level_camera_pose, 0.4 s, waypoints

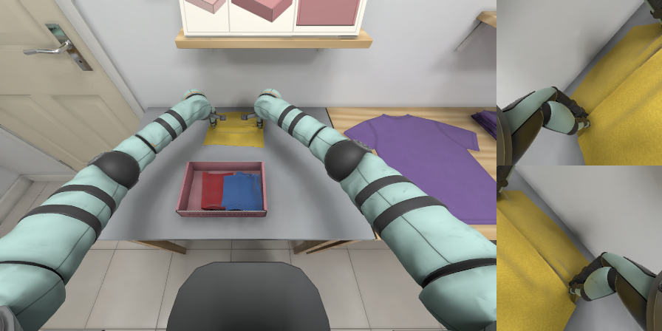R 49 507 538, -1 100 0, 0 0 100, 0, tips 12 33 104, 18 39 105, 4 39 104. L -149 508 537, 0 100 0, 0 0 -100, 0, tips 14 -34 104, 18 -44 106, 4 -41 104. Base. Head 0 45. Camera 1281, 0 84 54, 100 0 0
R512627384499600500500500600000t500500500i500500500m500500500 L463627384500600500500500400000t500500500i500500500m500500500 B500500500 E500500

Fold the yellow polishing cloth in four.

R513627384500600500498500600000t508541472i496473481m500488493 L462627384500600500499500400000t506460472i496531480m500513492
